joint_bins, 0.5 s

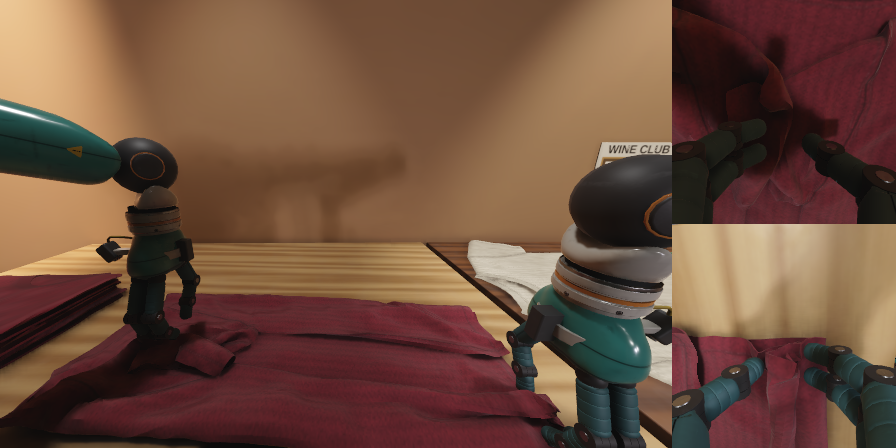R joints 80 69 -91 118 -107 65 72, 397 -234 29, 10 -1 -99, -99 1 -10, 33, tips 0 -25 146, 12 24 147, -12 24 147. L joints 79 59 -79 87 -91 75 45, 508 254 56, 0 0 -100, 100 0 0, 29, tips 0 24 145, 12 -23 146, -12 -22 146. Torso joints 482. Base. Head 0 14. Camera 202 0 288, 97 0 -24, 0 -100 0

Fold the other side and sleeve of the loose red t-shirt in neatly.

132 125 132 114 140 130 115 66 128 128 128 128 128 128 128 128 128 132 135 131 135 132 134 128 60 128 128 128 128 128 128 128 128 128 128 128 128 128 128 128
